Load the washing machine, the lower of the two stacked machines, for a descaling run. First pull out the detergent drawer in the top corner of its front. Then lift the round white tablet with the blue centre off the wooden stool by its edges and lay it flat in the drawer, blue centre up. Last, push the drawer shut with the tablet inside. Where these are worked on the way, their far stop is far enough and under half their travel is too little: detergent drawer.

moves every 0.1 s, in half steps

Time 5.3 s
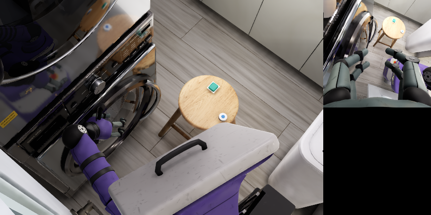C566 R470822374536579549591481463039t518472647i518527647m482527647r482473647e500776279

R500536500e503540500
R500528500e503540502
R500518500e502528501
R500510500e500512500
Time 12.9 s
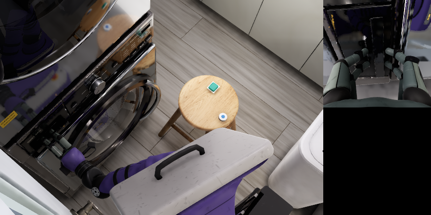C566 R417817357425503566502600498037t518474647i518526647m482526647r482474647e530765323

Rt500512500i500488500m500488500r500512500
Rt500512500i500487500m500487500r500513500
Rt500501499i500496498m500495498r500503498
Rt500506496i500485493m500484493r500512494
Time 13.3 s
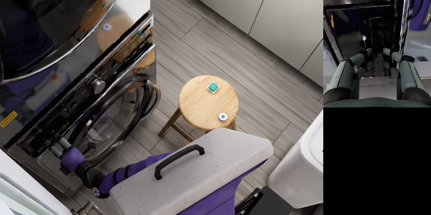C566 R417817357425504566503600498021t518483647i518520647m482521648r482484646e530765323

R502496497t500515491i500473485m500471485r500522487
R512496489t500520489i500467482m500466481r500527484
R525496479m500467482r500526486
R534498471t500516492i500469483r500523488
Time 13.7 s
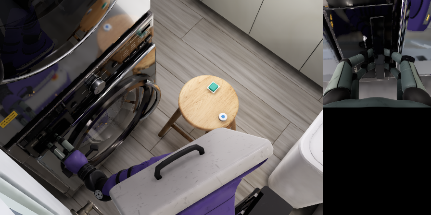C566 R420817355425503566502600498014t518487643i518517645m482518645r482489642e532765323

R541498464t500515493r500523489
R549498457
R556498452
R557498451
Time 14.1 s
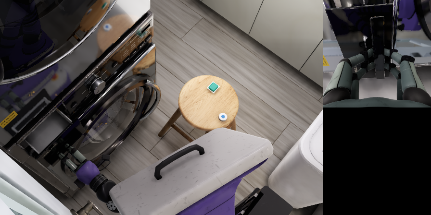C566 R431817345425502566502600499013t518487643i518517645m482518645r482489642e540764323

R555498454
R549498457
R543498462
R536498467
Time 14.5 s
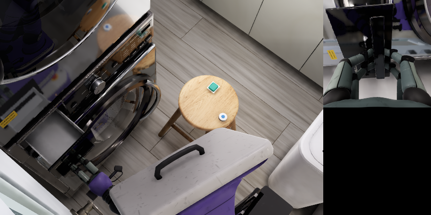C566 R441817336425502566502600499013t518487643i518516645m482518645r482489642e547765325

R531498474
R525498479
R521498483
R513498490
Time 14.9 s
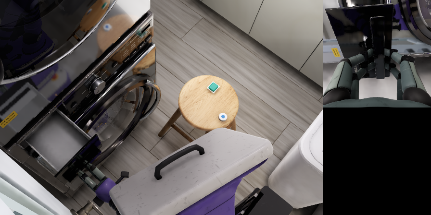C566 R446817332425502566502600499013t518487643i518516645m482518645r482489642e550765325

hold
hold
R501500498t500508497i500484493m500483493r500512495
Rt500501500i500499500m500499500r500501500
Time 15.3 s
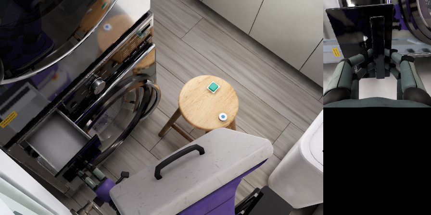C566 R446817332425502566502600499014t518487643i518517645m482518645r482489642e550765325

Rt500499500i500501500m500501500r500499500
Rt500498500i500501500m500501500r500499500
R501500498t500498500i500501500m500501500r500498500
Rt500497500i500502500m500502500r500498500
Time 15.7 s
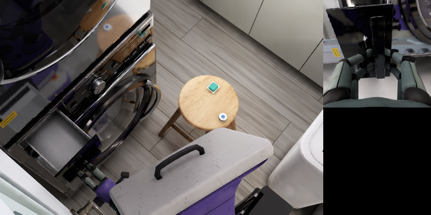C566 R446817332425503566502600498019t518485643i518519646m482521646r482487643e550765325

R502500497t500489502i500511500m500509500r500487502
R507500495t500482503i500519500m500517500r500481503
R516500487t500483502i500521499m500519499r500480503
R525500481t500488501i500511500m500511500
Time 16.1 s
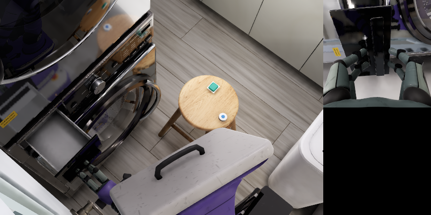C566 R449817330425503566502600498054t518467646i518537646m482537646r482469646e551765326

R534500489503508500500i500503500m500503500r500493501
R540500501506518499500i500498501r500496501
R543502514508528499500
R545502523508534499500
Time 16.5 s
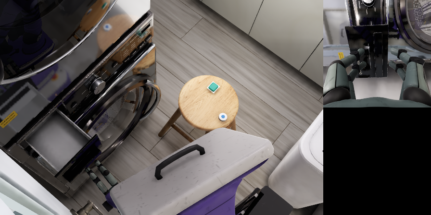C566 R457817330433501574503600501058t518464646i518538647m482538646r482464647e550765325

R549506531510538497500
R553506537509542495500
R553508540509544492500
R554510545507544491500
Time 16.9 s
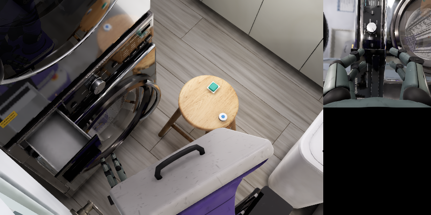C566 R471818339462497592509599507058t518464646i518537647m482538646r482463647e543765321

R551514548504544488500
R550516550500544484500
R546520555494542482500
R545524559489540481500
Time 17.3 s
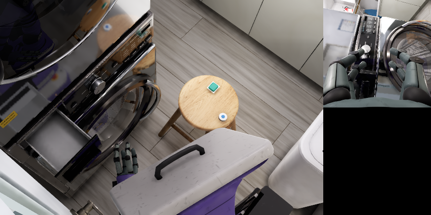C566 R482822351492502600523597500058t518464646i518537647m482538646r482463647e539764320

R544528560485536480500
R541532561481534479500
R541534564475532480500
R543534565471530482500
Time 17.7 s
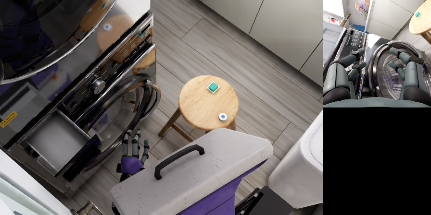C566 R493830365519517597534591477058t518464646i518537647m482538646r482463647e540764322

R549534564470530484500
R550536565470528486500
R559538567469528488500
R568538569469528488500e513500513
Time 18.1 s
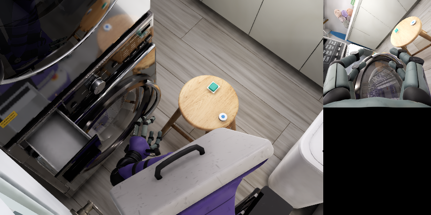C566 R506839379543535583535578449058t518464646i518537647m482538646r482463647e544765323

R575540573469528491500e508500512
R581544575469528491500e499500507
R588548573470526489500
R589554571470522489500
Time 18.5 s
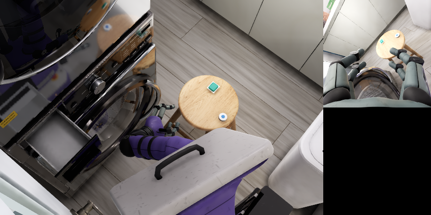C566 R525850395561549562527561426058t518464646i518537647m482538646r482463647e543765325

R592558568472516488500
R594562565473510486500
R594566559473504486500
R593568553473500486500
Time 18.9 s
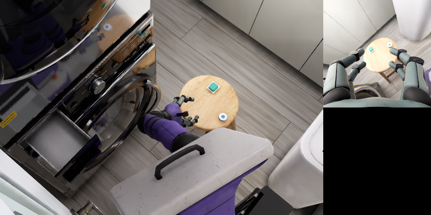C566 R546864408571554546526541412058t518464646i518537647m482537646r482463647e530765332

R594566546470494489500
R594564539471490492500
R590560531470486496500
R581558523470482499500
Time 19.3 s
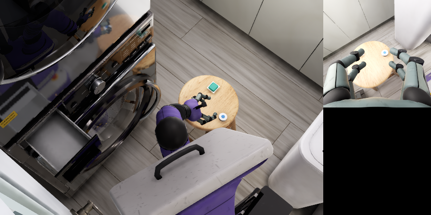C566 R567878415570560538534518408058t518464646i518537647m482537646r482463647e518769346

R572552519473482502500
R561548513476482501500
R551546510480484502500
R541546507485488503500
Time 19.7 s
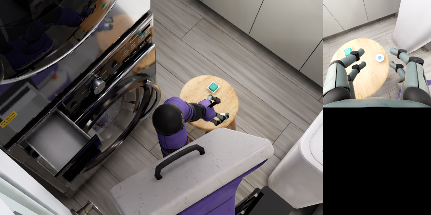C566 R580889418565567535545503411058t518464646i518537647m482537646r482463647e516774359

R527542504490492503500
R514536501493494502500
R506522499
hold
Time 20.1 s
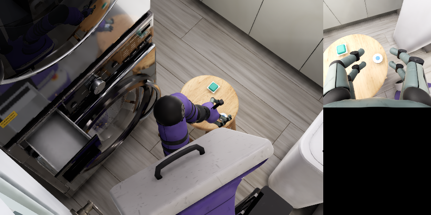C566 R583896418563569534548500412058t518464646i518537647m482537646r482463647e517779368

R500500500
hold
R502502501t500502501i500497500m500498501r500503500
R508514503t500502500i500496499m500496500r500504499
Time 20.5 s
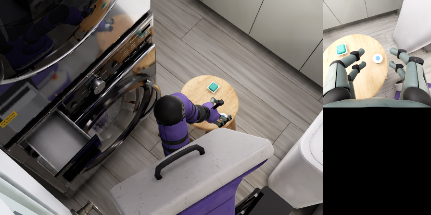C566 R583896418563569535548500412056t518464647i518536647m482537647r482464647e517779368

R515530507t500508499i500488498m500488499r500512498
R520538511t500501500i500498500m500498500r500502500
R520540511i500501500r500499500
R517538508r500495501
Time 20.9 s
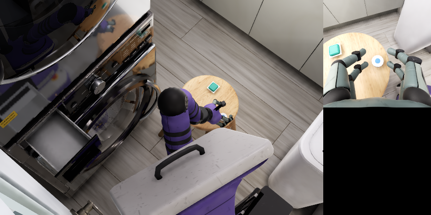C566 R587905420563569534548500412050t518467647i518532646m482533647r482468646e520784378

R513534506
R511528506
R509524505
R506518502
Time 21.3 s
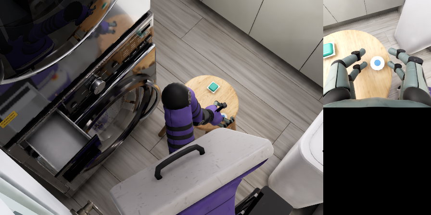C566 R589911422563569534548500412052t518466647i518534646m482534647r482466647e523789385

R503512502
R502506501
hold
R500500500
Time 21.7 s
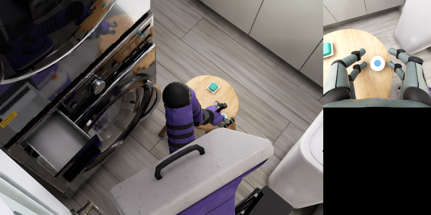C566 R590912422563569534548500412052t518466647i518534646m482534647r482466647e524791387

hold
Rt500503500i500498500m500497500r500503500
Rt500505500i500496500m500495500r500505500
Rt500505500
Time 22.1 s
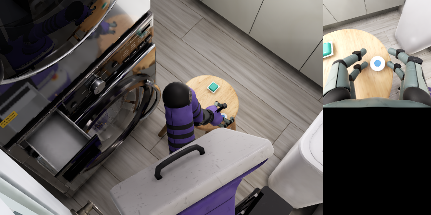C566 R590912422563569534548500412046t518469647i518532646m482531647r482469647e524791387

Rt500505500i500496500m500495500r500505500
Rt500505500i500496500m500495500r500505500
Ri500496500m500495500r500505500
Rt500503500i500496500m500496500r500504500
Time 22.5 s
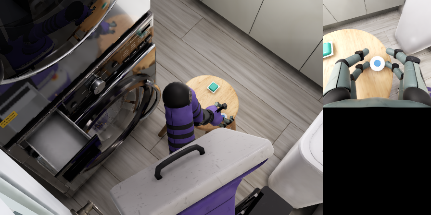C566 R590912422563569534548500412037t518475647i518527646m482527647r482473647e524791387

Ri500499500
Rt500505499i500494499m500493498r500507498
R500492500t500508497i500490497m500488496r500512496
R500480500t500499500i500498501m500498500r500502500
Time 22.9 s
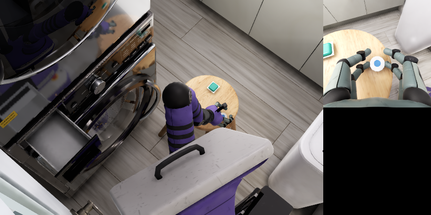C566 R590911422563569534548500412024t518481645i518520645m482525646r482475646e524790386

R500470500i500502501
R501464498t500495502
R500462500
R500466500m500497499r500503499
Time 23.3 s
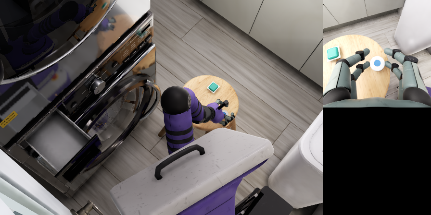C566 R590903422563569535548500412032t518476647i518524646m482526647r482474647e523785380

R500480500
Rm500496499
Rr500504500
hold
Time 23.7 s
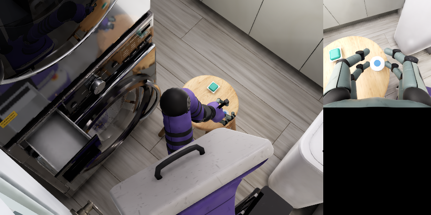C566 R590902422563569534548500412032t518476647i518524646m482526647r482474647e522783377

R499496502
R492480501500498500500m500495499
R480462499501494498500r500505499
R463448501502490497500
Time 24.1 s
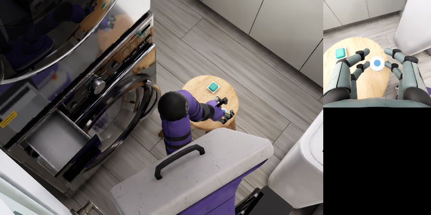C566 R587896422563569537551500414032t518476647i518524646m482525647r482474647e520780373

R448442502502488497500r500505498e468468428
R432438502502484497500m500495499
R423436500502480497500m500494499r500505498
R417434498502478497500
